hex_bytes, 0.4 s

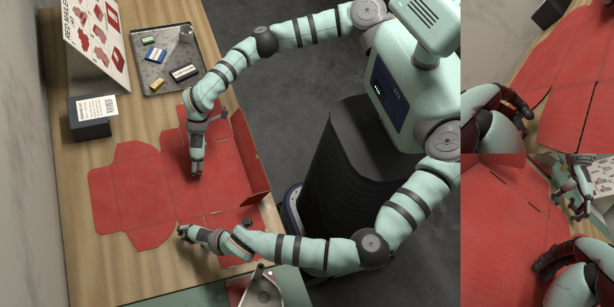R -20 1202 718, -1 100 0, -6 0 -100, 49, tips 11 9 104, 18 73 105, 3 68 105. L -27 1212 482, -23 97 9, 90 24 -36, 28, tips 13 -12 90, 13 -68 91, 5 -36 62. Base. Camera 1216, 5 85 53, 100 -6 0

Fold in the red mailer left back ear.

80380580080080080066D80080080080080080080080080086E7AB81A800800800A62800800800800800800800800800800800800
